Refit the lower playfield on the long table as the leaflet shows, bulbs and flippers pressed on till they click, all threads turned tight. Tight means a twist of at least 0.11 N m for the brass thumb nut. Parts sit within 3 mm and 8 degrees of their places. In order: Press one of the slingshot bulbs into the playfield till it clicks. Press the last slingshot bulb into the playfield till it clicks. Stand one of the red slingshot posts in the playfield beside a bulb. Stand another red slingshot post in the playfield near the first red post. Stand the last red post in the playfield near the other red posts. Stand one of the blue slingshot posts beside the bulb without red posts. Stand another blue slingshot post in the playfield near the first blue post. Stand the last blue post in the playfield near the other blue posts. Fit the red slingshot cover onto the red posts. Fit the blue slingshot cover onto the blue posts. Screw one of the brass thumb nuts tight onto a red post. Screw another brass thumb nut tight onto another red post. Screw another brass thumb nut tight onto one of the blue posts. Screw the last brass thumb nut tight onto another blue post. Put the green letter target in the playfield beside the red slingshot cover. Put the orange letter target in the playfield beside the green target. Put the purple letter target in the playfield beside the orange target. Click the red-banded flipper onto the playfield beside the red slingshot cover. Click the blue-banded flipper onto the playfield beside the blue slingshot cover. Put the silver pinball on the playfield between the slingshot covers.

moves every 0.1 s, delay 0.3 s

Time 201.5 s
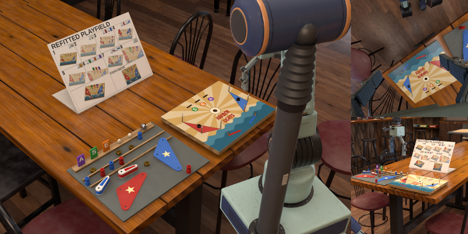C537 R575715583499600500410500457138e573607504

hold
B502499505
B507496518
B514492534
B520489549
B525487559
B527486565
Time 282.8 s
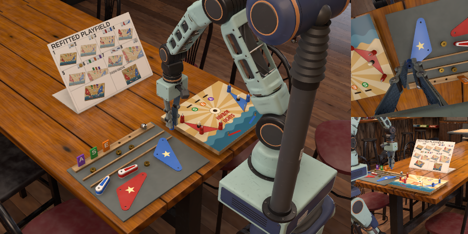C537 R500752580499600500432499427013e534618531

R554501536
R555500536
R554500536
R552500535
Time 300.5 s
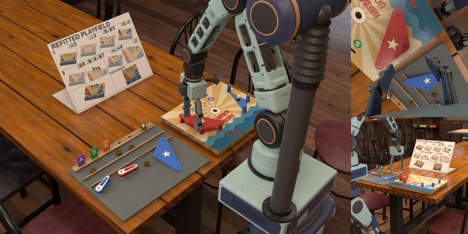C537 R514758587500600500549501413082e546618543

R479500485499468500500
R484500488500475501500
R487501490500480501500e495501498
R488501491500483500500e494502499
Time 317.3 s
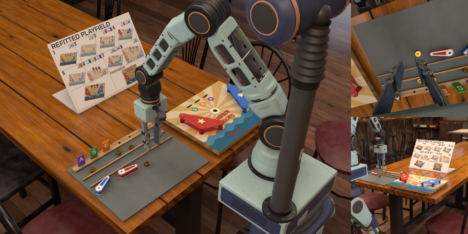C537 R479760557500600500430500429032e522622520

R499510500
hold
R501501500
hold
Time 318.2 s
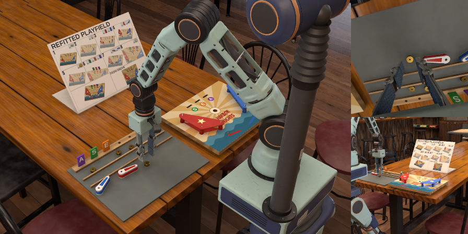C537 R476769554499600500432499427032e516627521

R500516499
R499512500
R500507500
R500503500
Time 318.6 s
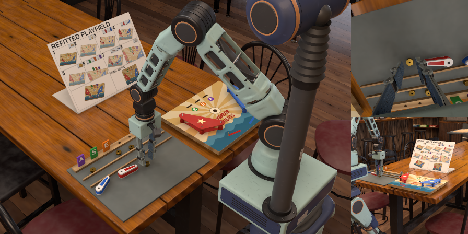C537 R476774553499600500432499427032e513630523

hold
hold
R500500500500500500482
hold
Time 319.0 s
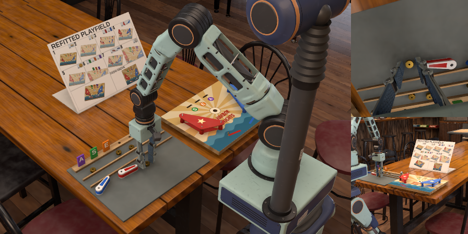C537 R476777553499600500432499427032e511632524

hold
hold
hold
R500500500500500500494
hold
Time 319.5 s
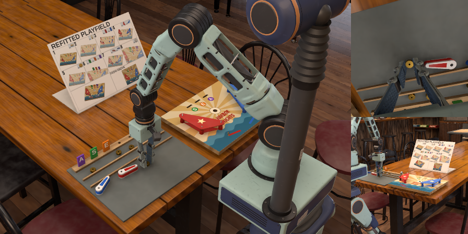C537 R476777553499600500432499427019e511632524

hold
R500493500
R501484500
R501470500500499500500e513483486
R502460502500496499500e519479484
R505459509500488499500
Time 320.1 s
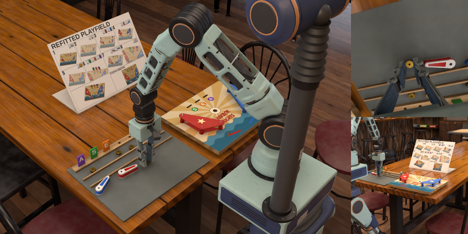C537 R475775553499600500432499427019e512631523

R510466518500478500500
R514478526500469500500
R517490530500464499500
R518497532500461499500
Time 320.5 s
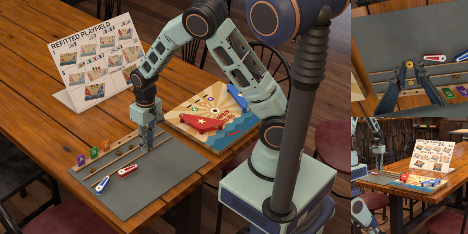C537 R477758556499600500442500418019e520623519

R519499532500459500500
R518500531500459500500
R518500532501459500500
R518501532501459500500
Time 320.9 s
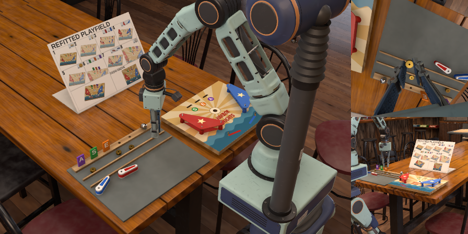C537 R485754569500600500494500400019e529620528

R518500532500460500500
R518500532500460500500
R518500530500462500500
R514500524500468500500
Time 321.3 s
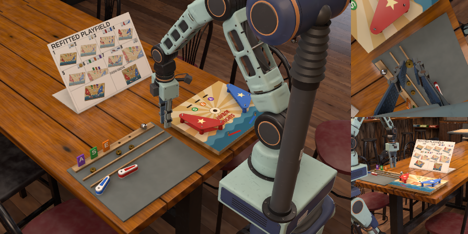C537 R492754583500600500554500416019e535621539

R510500518501476500500
R509501514501481500500
R508500513500483500500e505503507
R507500514500483500500
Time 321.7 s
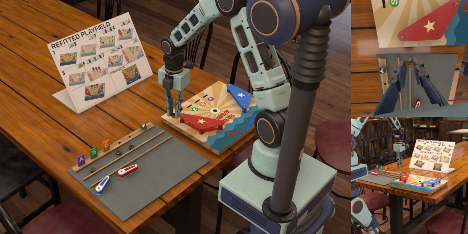C537 R499754596500600500589500454019e543623548

R507501514500483500500
R508502513500483500500
R508502512500484500500
R506503511500486500500
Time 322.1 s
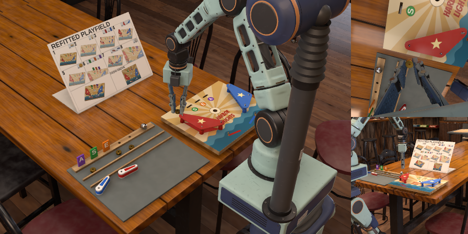C537 R503754602500600500598500480019e545625552

R505504510500488500500
R505504508500490500500
R504504506501493500500
R502505503501496500500
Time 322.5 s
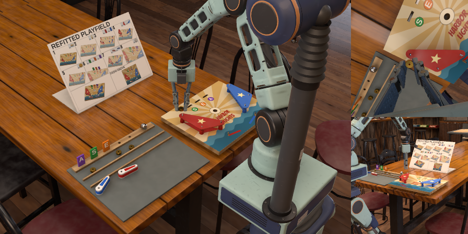C537 R506755607499600500600501503019e549627557

R500506501500497500500
hold
hold
hold
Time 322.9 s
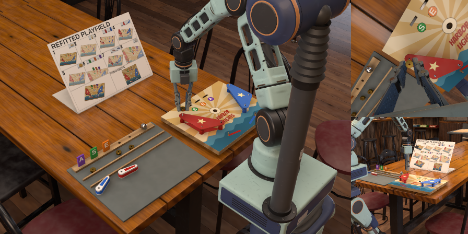C537 R507758609500600500599500513019e550629559

R500500500
hold
R500502500
R500503500
R499505501
R499506500
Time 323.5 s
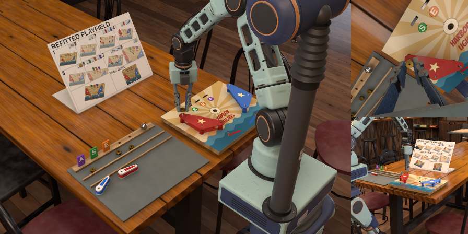C537 R507758609499600500599501513019e550629560

R500507500
R501507500
R501506500
R500505500
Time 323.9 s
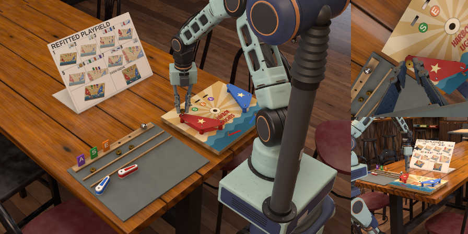C537 R507760609499600500599501513019e549630561

hold
hold
R500501500500524500500
R500501500500548500500
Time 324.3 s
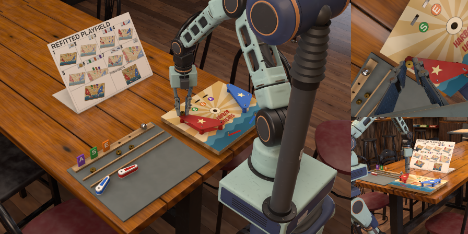C537 R507763609499600500599500513019e549632562

R500500500500557500500
R500500500500557500500
R500500501500557500500
R500500501500557499500e479501489
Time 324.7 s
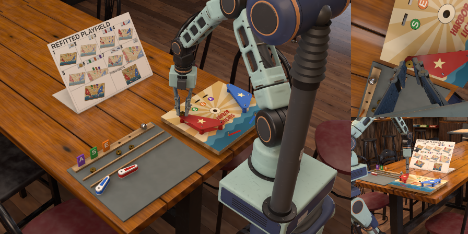C537 R507763609499600500597501478019e546631560

R500500501500557499500
R500500501500557499500
R500500501500558500500
R500500501500557500500
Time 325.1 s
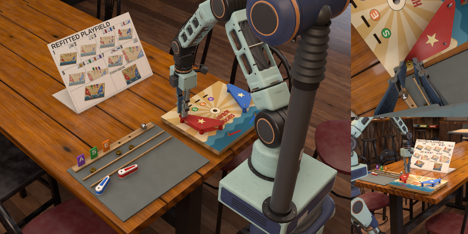C537 R507763609499600500545500411019e538631556

R500500501501557500500e480504488
R500500501501557499500
R500500501500556499500
R501500501500557500500
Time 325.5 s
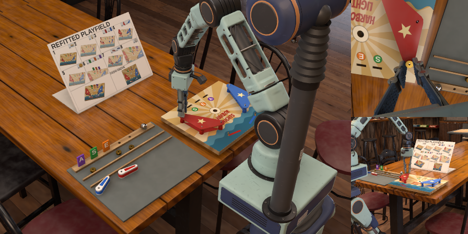C537 R507763609499600500461499408019e531632552

R501500501501557500500
R501500501501558499500
R501500501500557499500
R501500500500557500500e481510489
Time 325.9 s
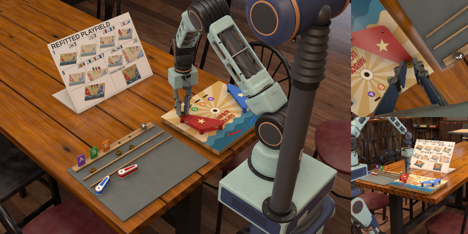C537 R507763610499600499405499470019e523634547

R501500500501557499500
R501500500501557499500
R501500500500557499500
R501500500500557500500
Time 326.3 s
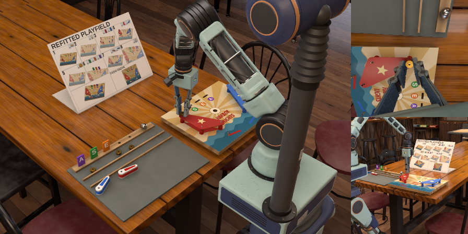C537 R507763610499600499416499555019e516638542

R501500500500557500500
R501499500500553499500
R501499500500532499500
hold
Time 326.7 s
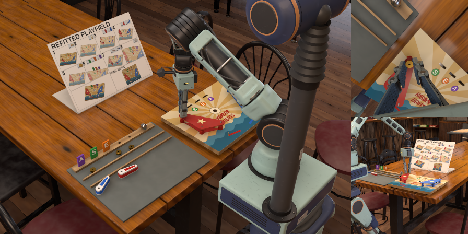C537 R507763610499600500487500599019e509642538

R501499500501502500500
hold
hold
R501499500500500499511
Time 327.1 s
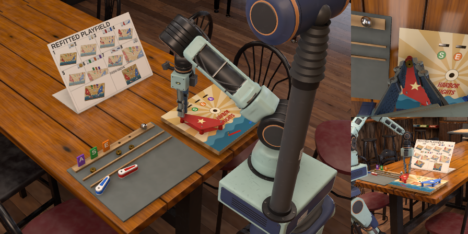C537 R507763609499600500538501593019e505646536

hold
hold
hold
R499501499500495500500e499502500
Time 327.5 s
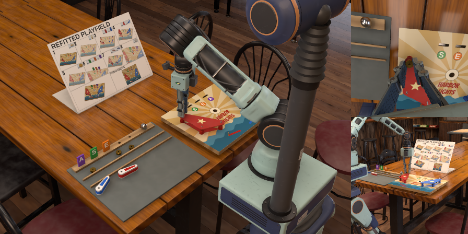C537 R507763609499600500539500592019e505646536

R500501500499475500500e504497503
R500501500499454500500
R500501501500445501500
R500500500500444501500
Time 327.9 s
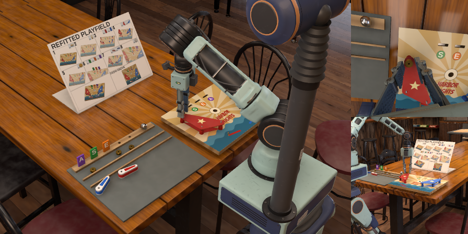C537 R507763610500600500536500593030e505646535

R500500500500443500500
R499500501500443500500e514491508
R499500500500443500500
R500499500500443500500
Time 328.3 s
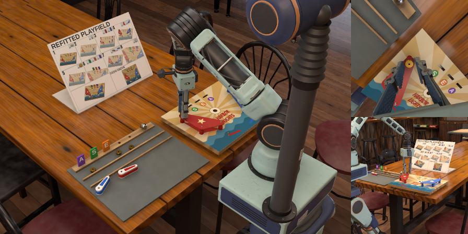C537 R507763609499600500460500592030e511641540

R500500500500442500500
R500500500500443500500
R500500500500444500500
R500500500500443500500e515494510
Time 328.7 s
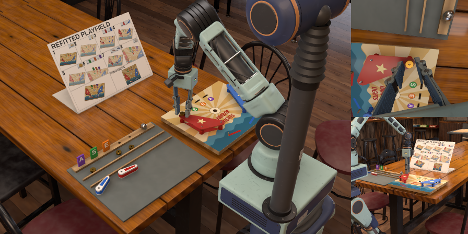C537 R507763610500600500404500529030e518636544

R500500500499443500500
R499500500499443500500
R500500500500443500500
R500500499500443500500
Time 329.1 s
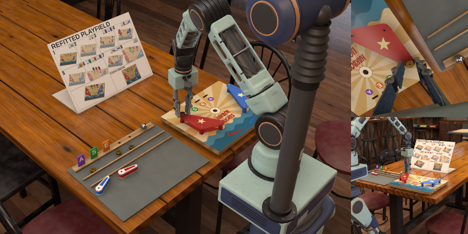C537 R507763610500600501416500445030e525633548

R500500500500444500500
R500500500500444500500e516499509
R500500500500444500500
R500500500500442500500
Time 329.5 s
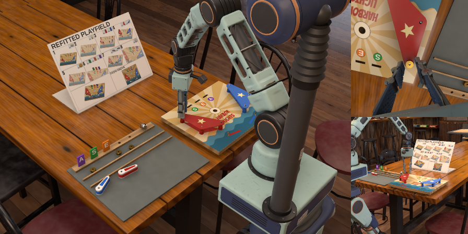C537 R507763609500600500489500401030e533631553

R501500500499443500500
R501500500499443500500e515501509
R500500500500442500500
R499500500500447501485
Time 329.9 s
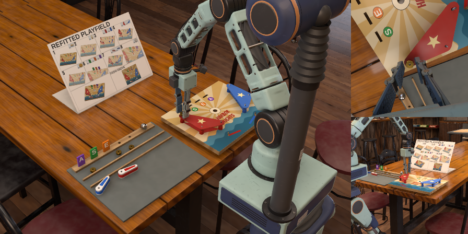C537 R507763610500600501569500427030e541631557

R500500500500468501500
R500500500500489500500
hold
hold
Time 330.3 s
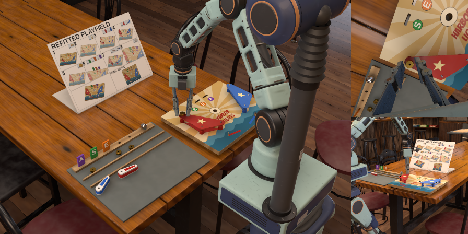C537 R507763609500600500600500504029e547632561

R500500500500501500493
R500500500500505500504
R500500499500525500500
R500500499500546500500
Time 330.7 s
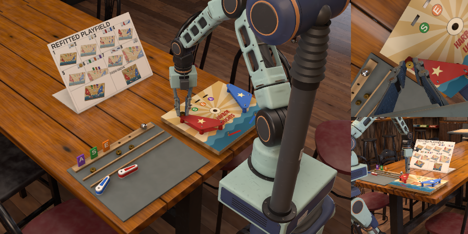C537 R507763610500600500599500514020e548632562

R500500499500555500500
R500500499500557500500
R500500499500557500500
R500500500500557500500
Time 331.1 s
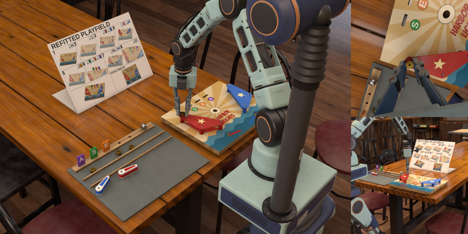C537 R507763610500600500597500477020e545631560

R499500500500557500500e480501489
R499500500500556500500
R499500500500556500500
R499500500500557500500
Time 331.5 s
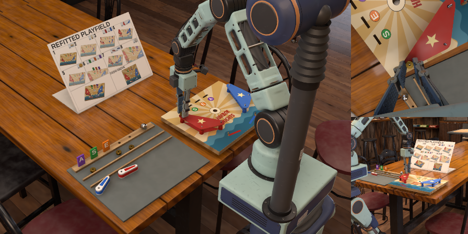C537 R507763610499600500545500411020e539631556

R499500501500558500500
R499500501500557500500
R500500501500557500500
R500499501500556500500e480507488
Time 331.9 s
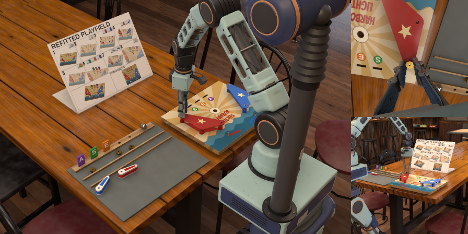C537 R507763609499600500461500408020e531632551

R500499501500556500500
R500499501500557499500
R500499501500557499500
R501499501501557499500
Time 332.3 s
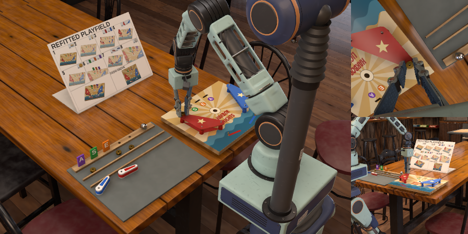C537 R507764609499600499404499471020e523634547

R501499501501557499500
R501499501500557499500
R501499501500557500500
R502499501500557499500e482513489
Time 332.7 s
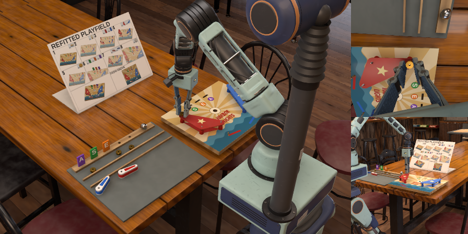C537 R506764609499600500416500554020e515638542

R502499501500557499500
R502499500500553499500
R502499500501533499500
R502499500500511499500
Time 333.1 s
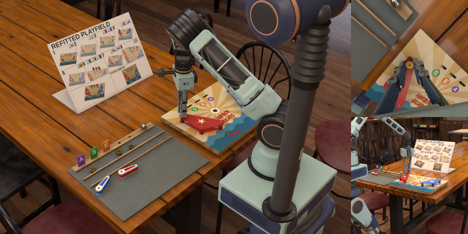C537 R506764609499600499488500599020e508643538

hold
hold
R502499500500499499510
hold
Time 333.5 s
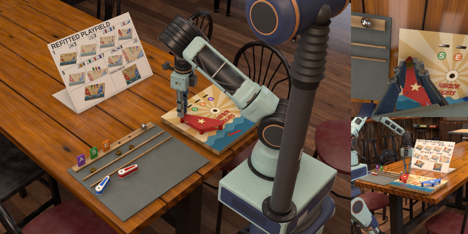C537 R506764610499600500538501592020e505646536

hold
R500500499500500500500
R499501499500496500500
R500501499500475500500
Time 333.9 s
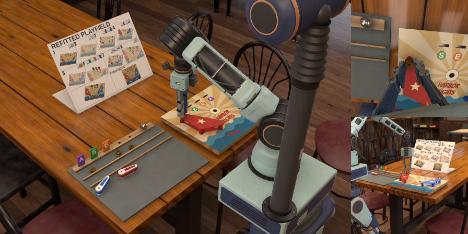C537 R507763610500600500538500592026e505646536

R500501500500454500500
R500501500500445500500e513490508
R500500500500443500500
R500500500500443500500
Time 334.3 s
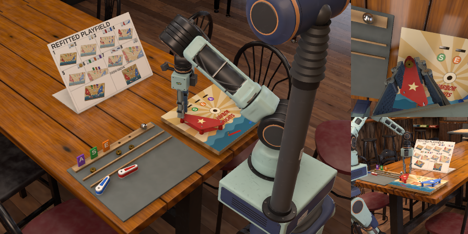C537 R507763610500600500522500597030e506645536

R500500500500443500500
R500500500499443500500
R500499500499443500500e515491510
R500500500500443500500
